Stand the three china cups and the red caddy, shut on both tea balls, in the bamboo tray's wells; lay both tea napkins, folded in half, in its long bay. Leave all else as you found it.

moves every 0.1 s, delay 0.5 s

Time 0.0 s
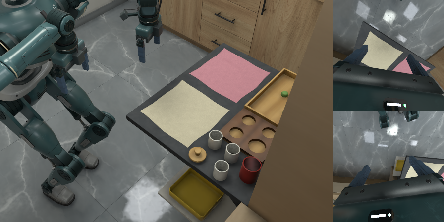C548 R426691458500600500540500592110e382650398 L485698503500600500540500592110e474655576

hold
B501501500
B503503498
B505507497
B508510495
B511513494
B513516492
B515520490
B518523489
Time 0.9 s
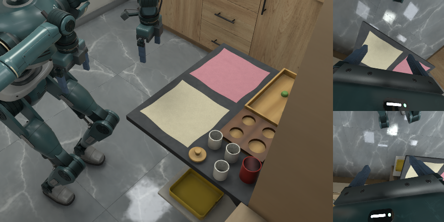C548 R427691458501600500540499592110e383650398 L487698503500600500540500592110e476655576

B521525488
B522527487
B524529486
B526532484
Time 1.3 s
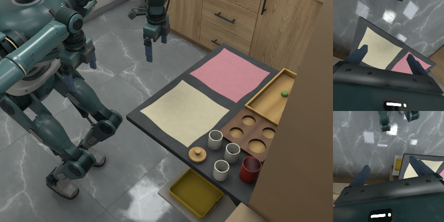C548 R434691461501600500542499591110e388650402 L494698504500600500542500591110e485655578

B527533483
B528535483
B530536483
B531537482
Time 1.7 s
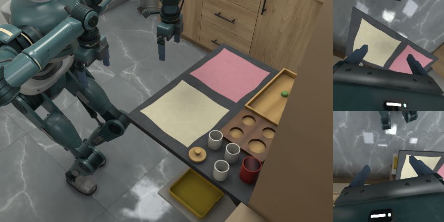C548 R445691465501600500546499589110e397650408 L507698506500600500546500589110e501655580

B531537481
B531538481
B531538481
B531538482
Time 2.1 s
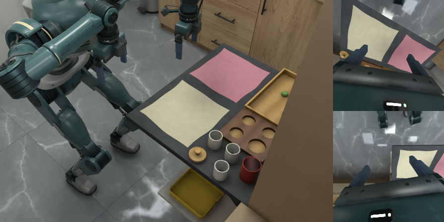C548 R460691470501600500550499586110e409650415 L523698508500600500551500586110e521655581

B531538482
B531537482
B530536482
B528535483
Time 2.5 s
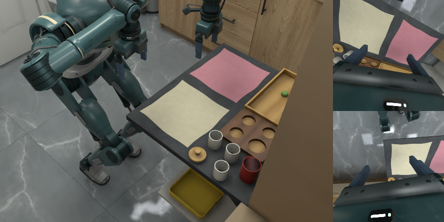C548 R476691474501600500555500583110e422650423 L542698508500600500555500583110e544655582

B527533484
B526532484
B524529485
B522527487
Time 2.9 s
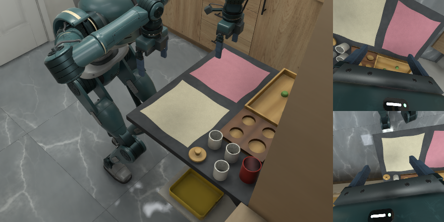C548 R492691477500600500560500580110e436650429 L560698507500600500560500580110e566655581

B520525488
B518522489
B516520490
B513517492
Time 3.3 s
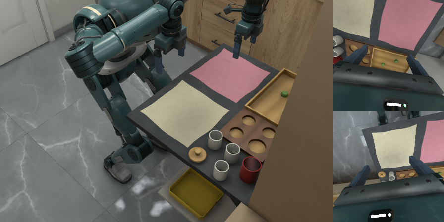C548 R506691479500600500564500577110e447650434 L576699506500600500564500577110e585655579

B511513494
B508510495
B506507496
hold
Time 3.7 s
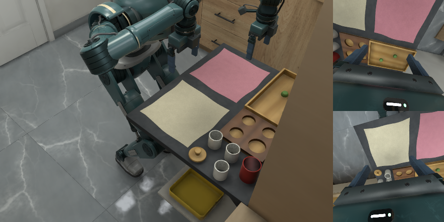C548 R516691480500600500566500575110e456650437 L586698505500600500566500575110e598655578

hold
hold
hold
hold
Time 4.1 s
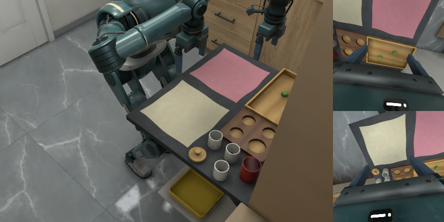C548 R521691481500600500568500574110e460650438 L591698504500600500568500574110e605655577

R505506490500500500460 L507500507
R510513480500500500460 L514500516
R515520470500500500460 L522500524
R518524463500500500464 L526500528
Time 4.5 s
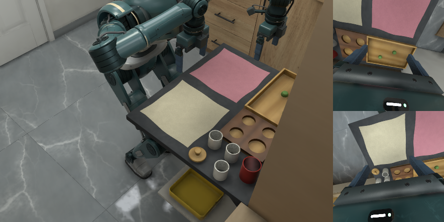C548 R521691481501600500568500574110e460650438 L591698504500600500568500574110e605655577

R520527459e501516495 L524500526
R521527459e505513497 L519500520
R520527459499500500500 L512500513
R520527459 L507500508
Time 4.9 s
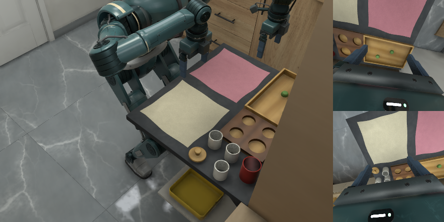C548 R525696473501600500568499574089e460654436 L597698510500600500568500574110e607656583

R520529460 L504500504
R519532464 L502500502
R514535473
R509535483499501500500
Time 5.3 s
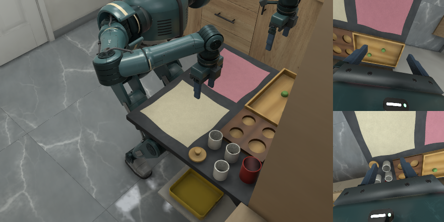C548 R534708455500600501568500574062e462661435 L605698519500600500568500574110e608658593

R504527492
R502518497500500500500
R501509499 L500500500
R500504500
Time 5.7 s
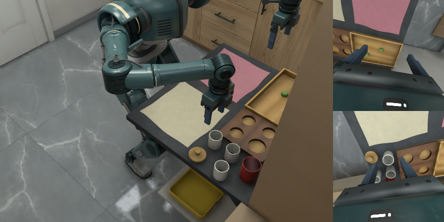C548 R542722440500600500568500574062e467668434 L607698520500600500568500574110e608659594

hold
hold
hold
R501510500e501501500
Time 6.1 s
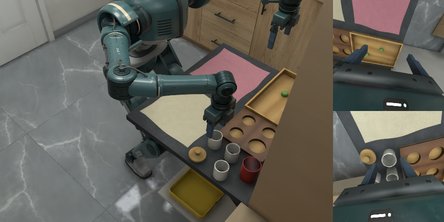C548 R543731437500600500568500573062e468672434 L606698520500600500568500574110e608659594

R502520500e502505500
R502523500e503508500
R501520499
R500514500
R500508500
